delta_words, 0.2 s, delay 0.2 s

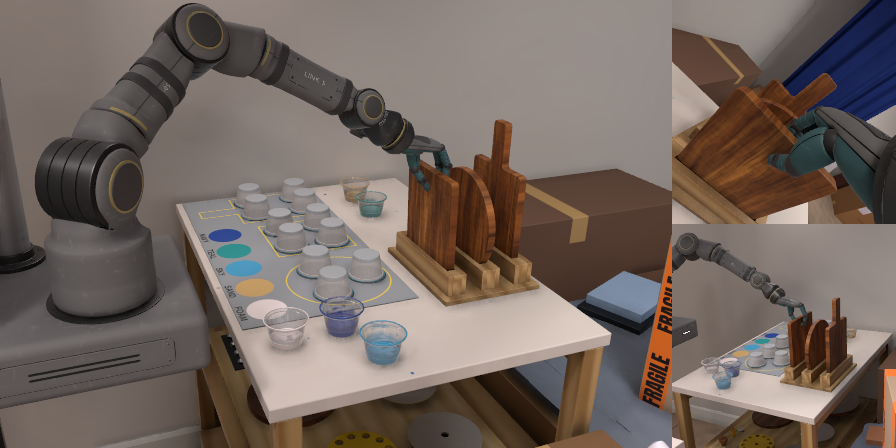R 179 426 1223, 24 97 9, 90 -26 35, 9, tips 13 29 104, 19 51 105, 6 51 105. Base. Camera 616, 0 38 92, 100 0 0

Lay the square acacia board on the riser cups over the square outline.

R left 34 up 33 near 9 tipnear 5 ccw 19 tipleft 8 close 9t504529486i498484493m498486493 B500500500
